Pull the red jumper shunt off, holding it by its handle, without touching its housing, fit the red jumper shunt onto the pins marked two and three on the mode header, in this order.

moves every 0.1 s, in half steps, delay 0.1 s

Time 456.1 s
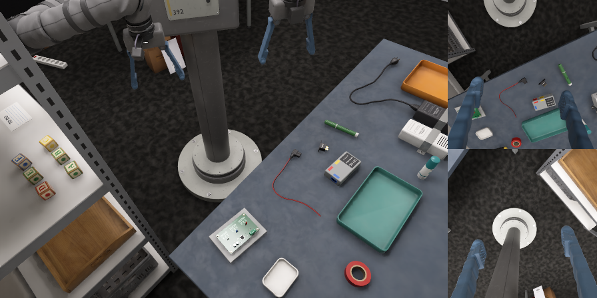C554 R442656430500600500402500482124e362614438 L535643431500600500598500518124e595575488

hold
L495506488500494502500
L488516471502484504500
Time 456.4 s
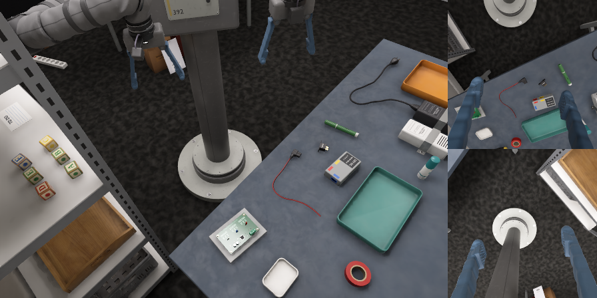C554 R442656430500600500402500482124e362614438 L535643431500600500598500518124e595575488

L481526451504470506500
L474536434503462508500
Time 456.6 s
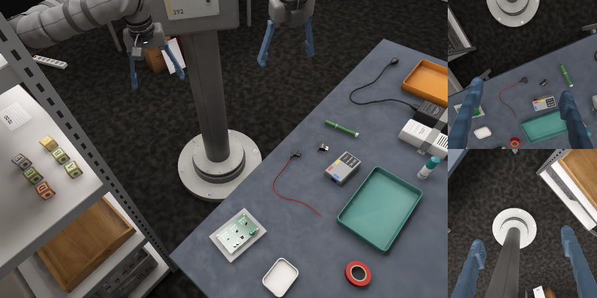C554 R442656430500600500402500482124e362614438 L534644428499600501597501523124e595575487

L471540424503456510500
L469544420503454512500
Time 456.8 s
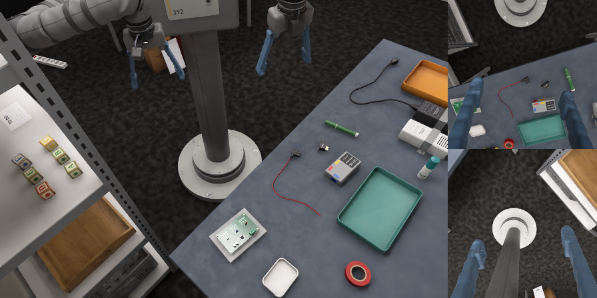C554 R442656430500600500402500482124e362614438 L531648421496600502593503537124e592577480

L469546418503452512500
L469546418503452512500
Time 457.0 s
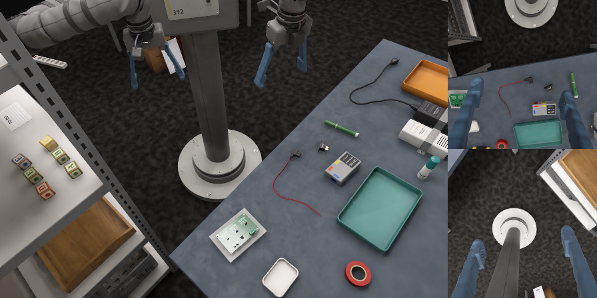C554 R442656430500600500402500482124e362614438 L528651415492600503587506549124e589579475

L469546418501452512500
L469546418501452512500
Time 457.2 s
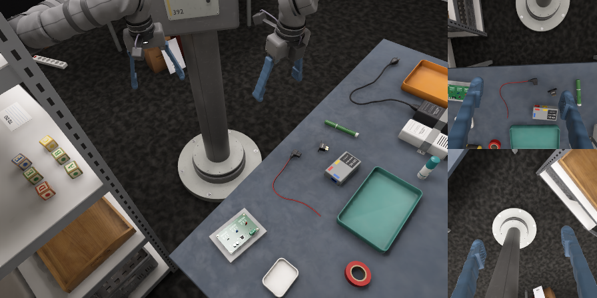C554 R442656430500600500402500482124e362614438 L526655408489599503579507561124e587582470

L467546420501452512500e471530448
L467548420503452512500e469532450
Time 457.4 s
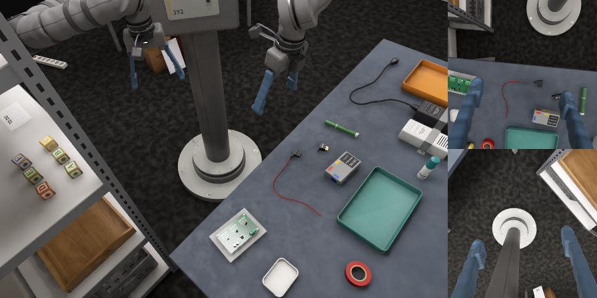C554 R442656430500600500402500482124e362614438 L523659401485599502570509571124e584585465

L469548418503452512500e469534452
L469548418503450512500
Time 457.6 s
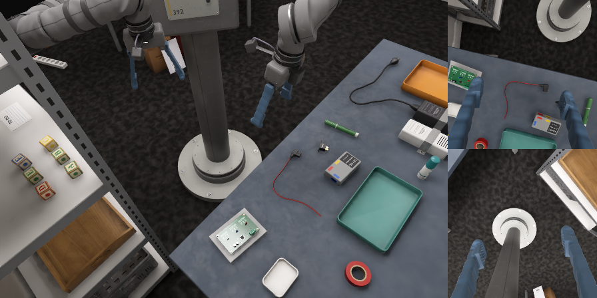C554 R442656430500600500402500482124e362614438 L520663395482598501559510580124e581587461

L469548418501450512500
L469550420501452512500
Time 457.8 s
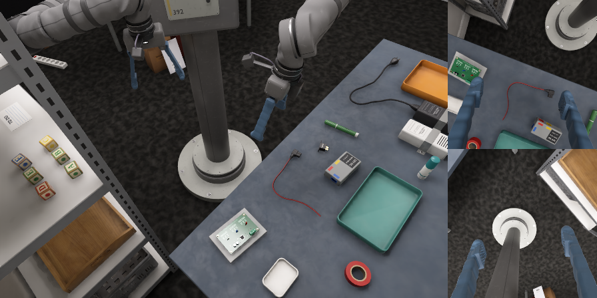C554 R442656430500600500402500482124e362614438 L518667388479598500547511588124e578590457

L469550420501452512500
L471552420501452512500
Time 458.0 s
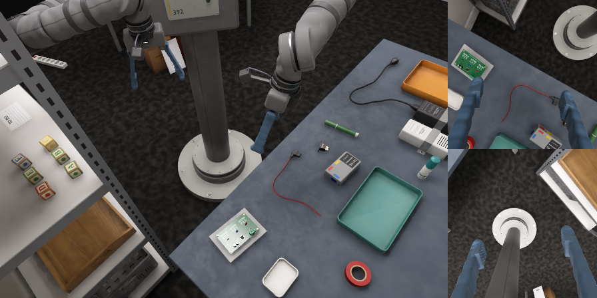C554 R442656430500600500402500482124e362614438 L515671382476597497535511593124e575594453

L471552420501452512500
L471554422501452512500
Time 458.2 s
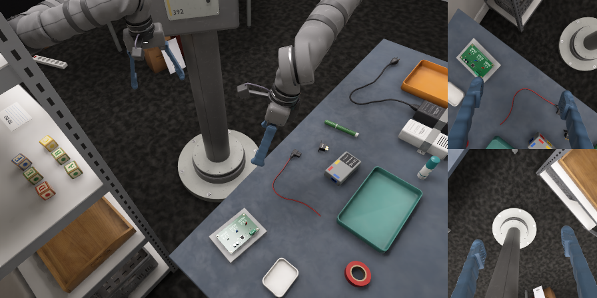C554 R442656430500600500402500482124e362614438 L512675375473596495521511597124e572598450

L471554422503452512500
L471556422503452512500
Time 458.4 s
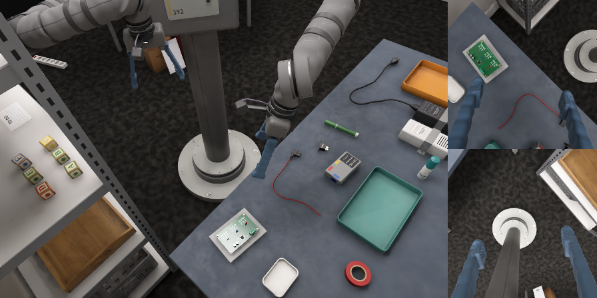C554 R442656430500600500402500482124e362614438 L511678371471596493511511599124e570600448

L471556422503450512500
L473558424501450512500
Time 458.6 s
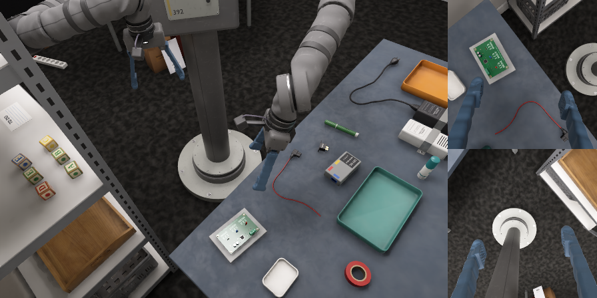C554 R442656430500600500402500482124e362614438 L508684363469594490494508599124e564607443

L473560426501452512500
L475562426501452510500
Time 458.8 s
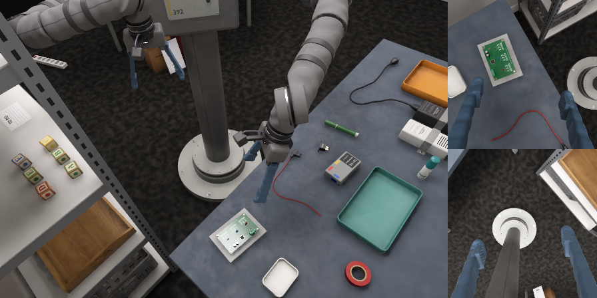C554 R442656430500600500402500482124e362614438 L505689357467594487480507598124e560612441

L474564428501452510500
L474566430501452510500
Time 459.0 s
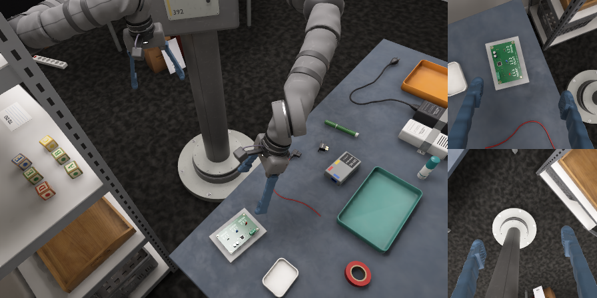C554 R442656430500600500402500482124e362614438 L503694351467593483467505594124e554617438

L478564436501454510500
L481560445501458510500
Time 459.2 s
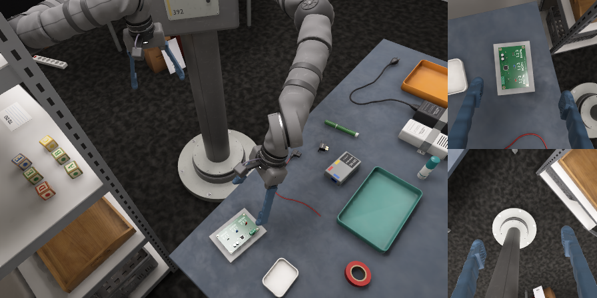C554 R442656430500600500402500482124e362614438 L501700346466592480455503589124e549622436

L487550457501466508500
L490540469500474506500
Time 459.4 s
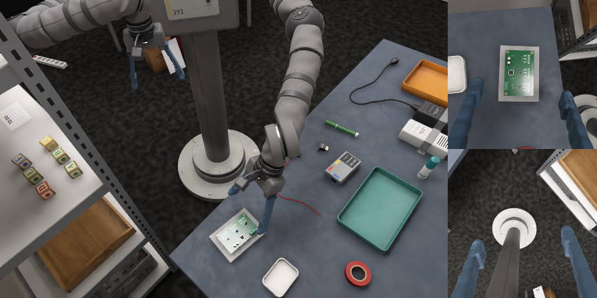C554 R442656430500600500402500482124e362614438 L500704342466591477445501584124e544626435

L493526480500484504500
L497516490498490502500
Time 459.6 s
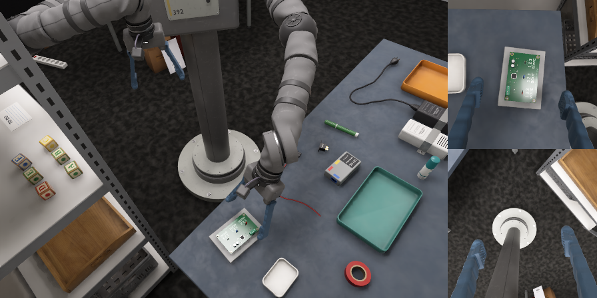C554 R442656430500600500402500482124e362614438 L499706340466591476441500581124e542628435

hold
L500502498
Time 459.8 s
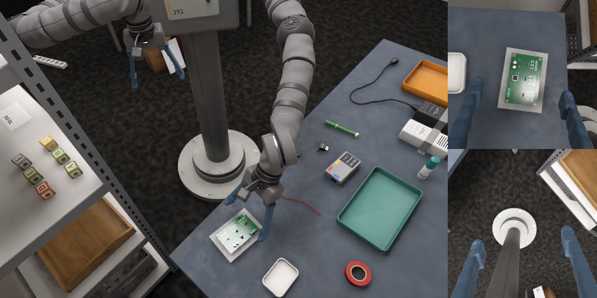C554 R442656430500600500402500482124e362614438 L499708340466591474439500579124e541629435

hold
hold
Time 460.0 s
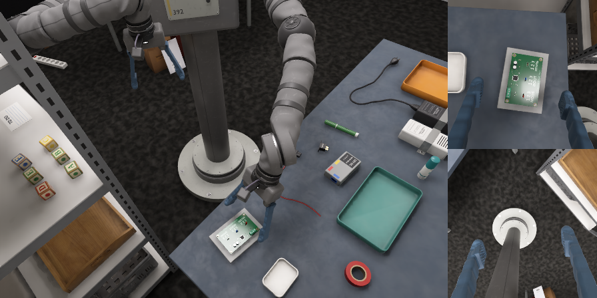C554 R442656430500600500402500482124e362614438 L499708339466591474439500579124e541629435

hold
L500500500500500500460
L500506502502500498460
L500512504504500496460
L499520508504500494500
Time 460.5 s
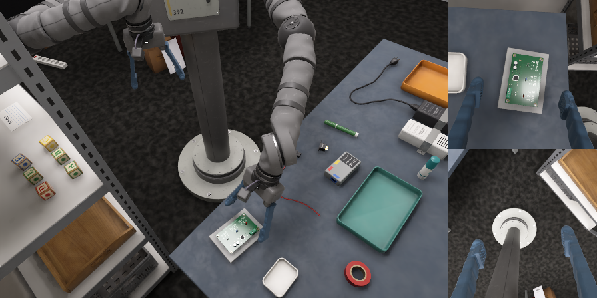C554 R442656430500600500402500482124e362614438 L499708339467591474439500579124e541629435

L499526508504498494500
L499530508504498494460
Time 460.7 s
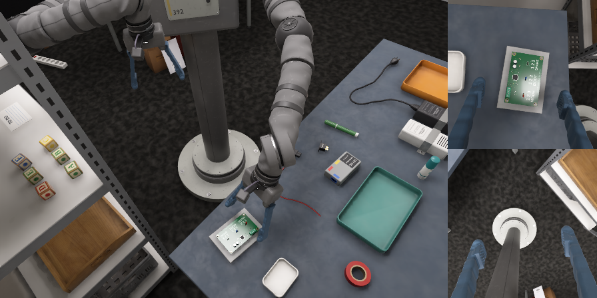C554 R442656430500600500402500482124e362614438 L499709340468591475439500579108e539630435

L498532508504498494460
L498532506504500494460
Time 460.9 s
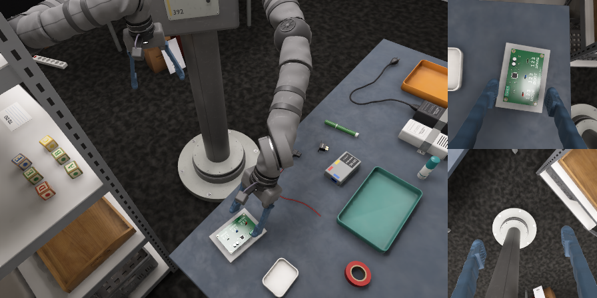C554 R442656430500600500402500482124e362614438 L499712341470592477438500579061e537632435

L500528504502500496460
L500524502502500498480
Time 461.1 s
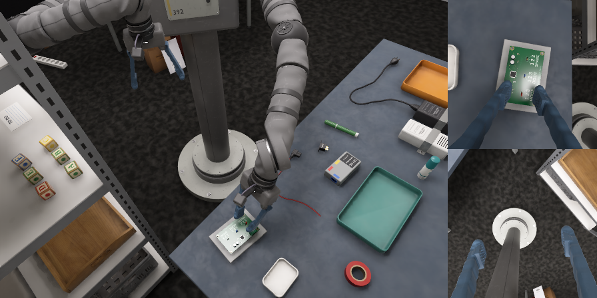C554 R442656430500600500402500482124e362614438 L499715341471593478438500579023e535634435

L500520502
L500516500
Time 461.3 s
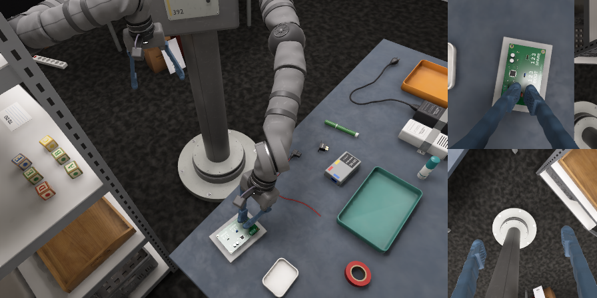C554 R442656430500600500402500482124e362614438 L499716341472593478438500579006e535634435

L500512500
hold
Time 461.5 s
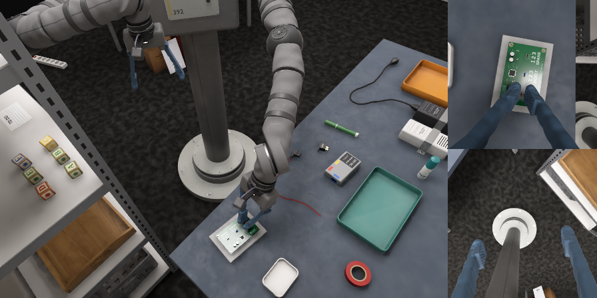C554 R442656430500600500402500482124e362614438 L499718341472593478438500579006e534636435

hold
hold
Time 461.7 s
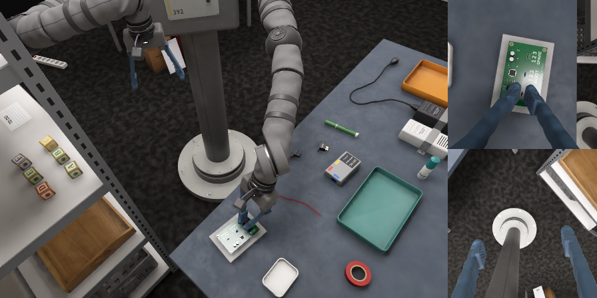C554 R442656430500600500402500482124e362614438 L499718341472593478438500579006e533636435

hold
L500500500500500500493
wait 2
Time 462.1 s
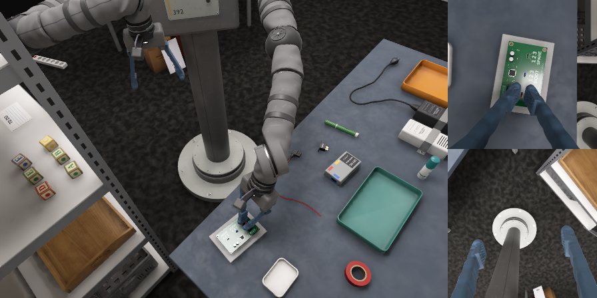C554 R442656430500600500402500482124e362614438 L498719341472593478438500579006e533636435

hold
hold
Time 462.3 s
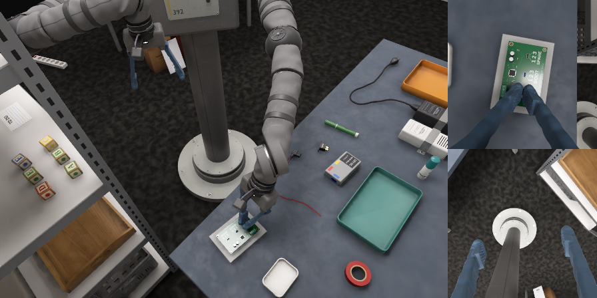C554 R442656430500600500402500482124e362614438 L498719341472593478438500579000e533636435

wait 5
L500496500
L500494500
L500492500
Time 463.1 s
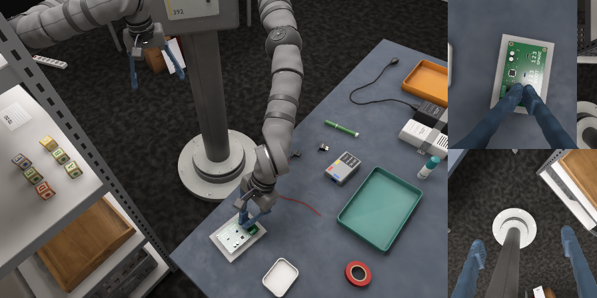C554 R442656430500600500402500482124e362614438 L498719341472593478438500579000e533636435

L500490500
L500490500
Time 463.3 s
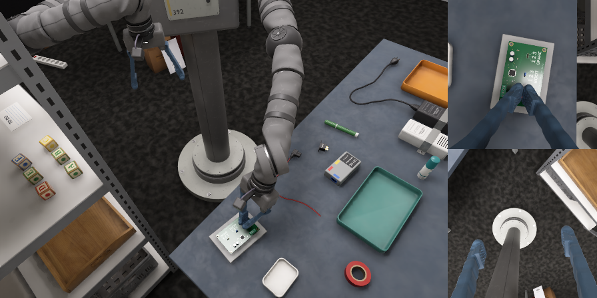C554 R442656430500600500402500482124e362614438 L498718341472593478438500579000e534636435

L500492500
L500494500
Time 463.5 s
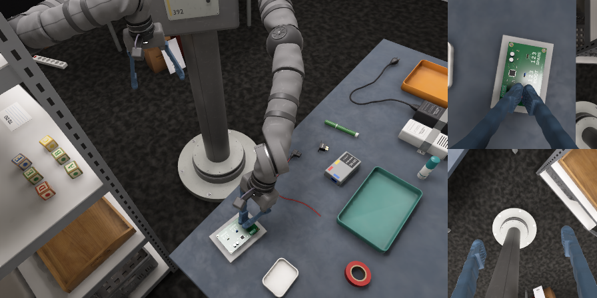C554 R442656430500600500402500482124e362614438 L498717341472593478438500579000e534635435

L500494500
L500490500
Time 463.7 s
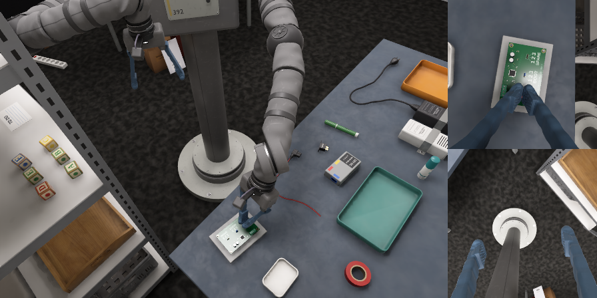C554 R442656430500600500402500482124e362614438 L498717341472593478438500579000e534635435

L500486498
L498488498
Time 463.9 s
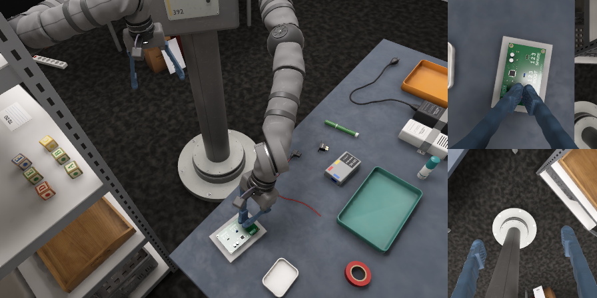C554 R442656430500600500402500482124e362614438 L498716341472593478438500579000e535634435

hold
L496496498
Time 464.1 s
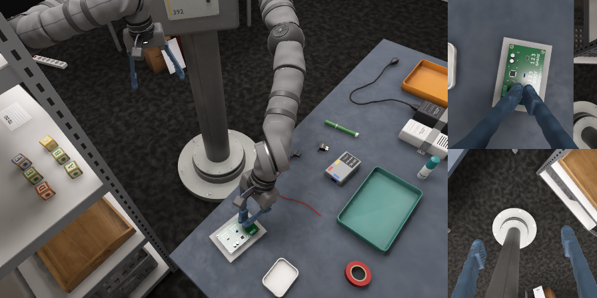C554 R442656430500600500402500482124e362614438 L498715341472593478438500579000e534634435

hold
hold
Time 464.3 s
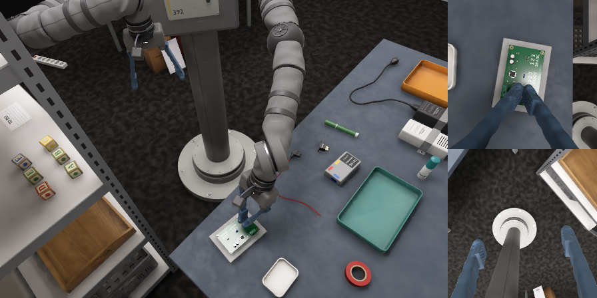C554 R442656430500600500402500482124e362614438 L498715341472593478438500579000e534634434

hold
hold
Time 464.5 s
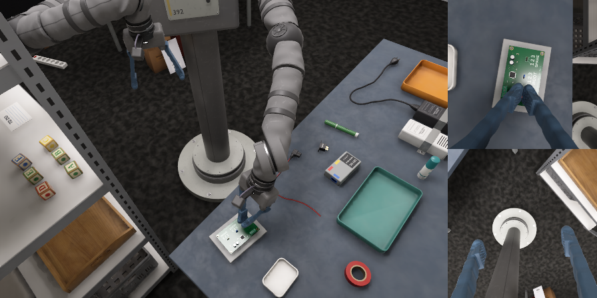C554 R442656430500600500402500482124e362614438 L498714341472593478438500579000e534634434

L500506500
L500512502
L500514502
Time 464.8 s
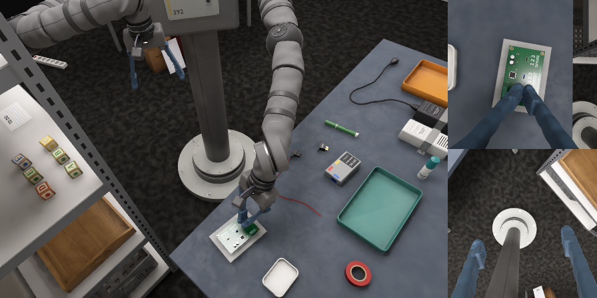C554 R442656430500600500402500482124e362614438 L498715341472593478438500579000e533634435

L500510500
L500506500
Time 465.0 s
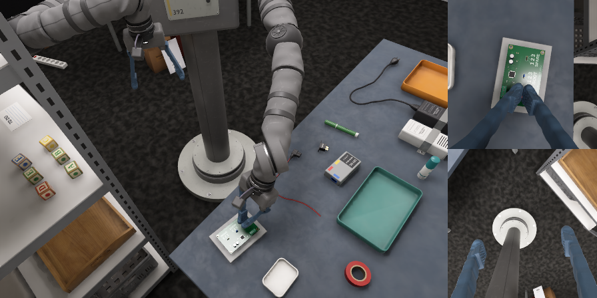C554 R442656430500600500402500482124e362614438 L498716341472593478438500579000e533635435

hold
L500502500
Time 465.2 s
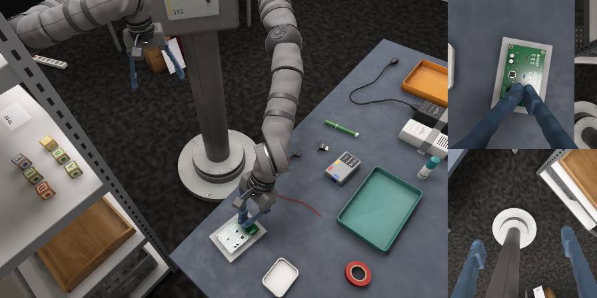C554 R442656430500600500402500482124e362614438 L498716341472593478438500579000e533635435

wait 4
L500502500
L500504500
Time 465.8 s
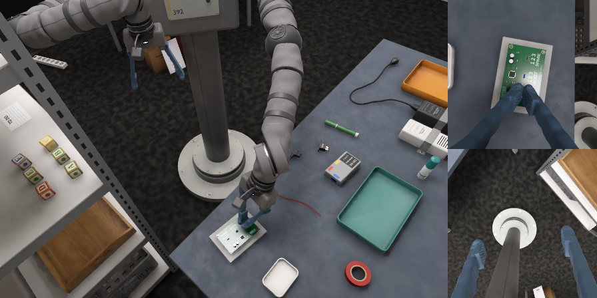C554 R442656430500600500402500482124e362614438 L498717341472593478438500579000e533635435

hold
L500504500
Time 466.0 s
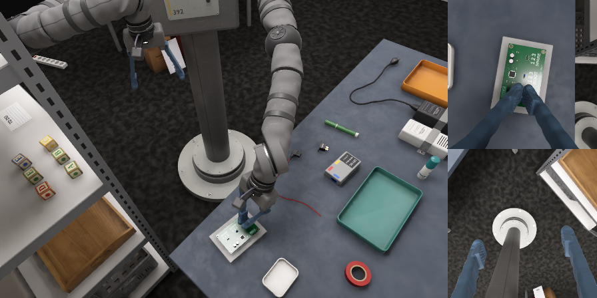C554 R442656430500600500402500482124e362614438 L498717341472593478438500579000e533635435

L500504500
L500504500
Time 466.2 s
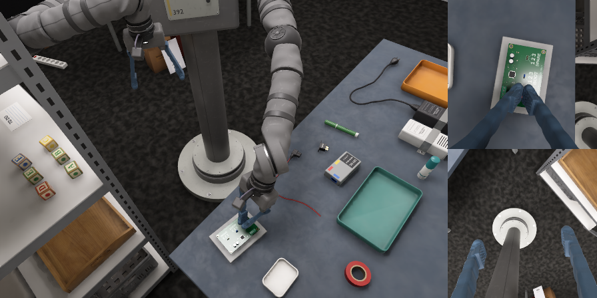C554 R442656430500600500402500482124e362614438 L498717341472593478438500579000e533636435

hold
hold
hold
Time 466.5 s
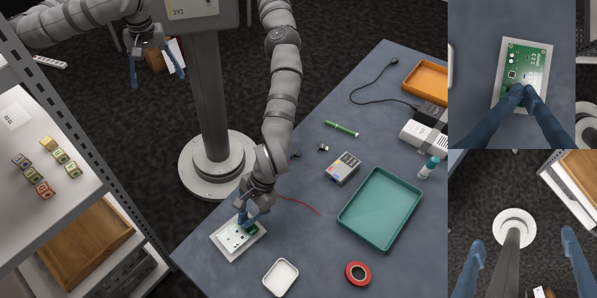C554 R442656430500600500402500482124e362614438 L498717341472593478438500579000e532636435

L500506500
L500508500
L500512500
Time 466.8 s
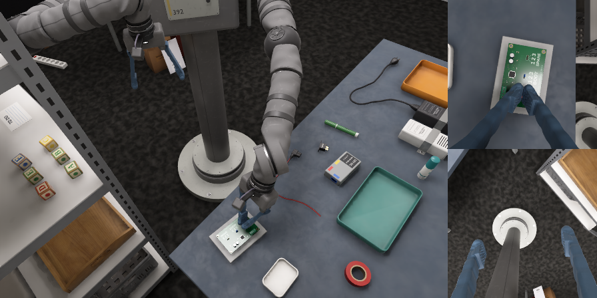C554 R442656430500600500402500482124e362614438 L498718341472593478438500579000e532636435

L500514500
hold
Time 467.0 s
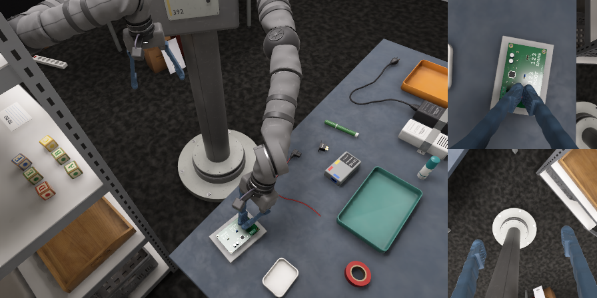C554 R442656430500600500402500482124e362614438 L498718341472593478438500579000e532636435

hold
hold
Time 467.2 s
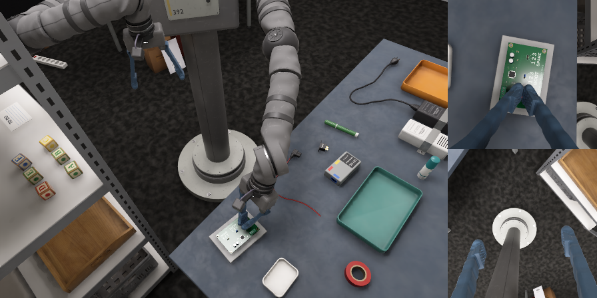C554 R442656430500600500402500482124e362614438 L498719341472593478438500579000e531637435

hold
L500506500
L500502500500500500510
L500502500500500500503
L500500500
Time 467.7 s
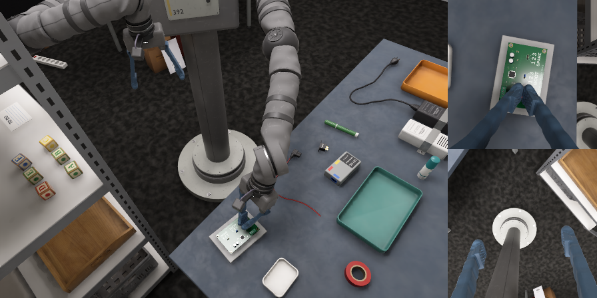C554 R442656430500600500402500482124e362614438 L498719341472593478438500579002e531637435

L500492500
L502480500
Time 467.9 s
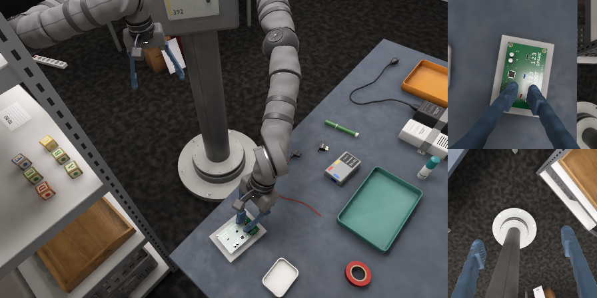C554 R442656430500600500402500482124e362614438 L498719341472593478438499579009e531637435

L502464500
L500448500500500500540
